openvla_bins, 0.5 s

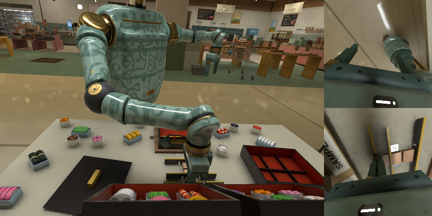R 86 224 528, -6 90 43, -6 -43 90, 3. L 303 -217 1081, -7 90 42, -62 29 -73, 110. Base. Camera 447, 7 -91 -42

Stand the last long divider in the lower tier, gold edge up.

130 93 121 128 128 128 0 128 128 128 128 128 128 255 128 128 128
